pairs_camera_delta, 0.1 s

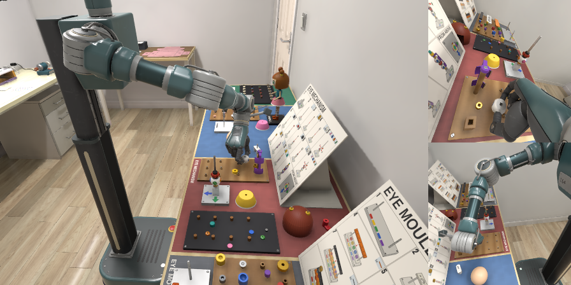R 116 72 1020, 20 88 42, -48 47 -74, 13, tips 18 27 106, 18 66 108, 7 45 63, -10 42 56, -22 42 51. Base. Camera 615, -4 -85 -52

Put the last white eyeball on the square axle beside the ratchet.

position x=-6 y=-3 z=-13 rotation rx=+0.0 ry=+8.2 rz=+4.7 grip=-13 thumb thumb_x=+0 thumb_y=+5 thumb_z=-2 index index_x=+1 index_y=-7 index_z=-3 middle middle_x=+0 middle_y=+0 middle_z=+0 ring ring_x=+0 ring_y=+0 ring_z=+0 little little_x=+0 little_y=+0 little_z=+0 | base forward=+0 left=+0 turn_left=+0.0
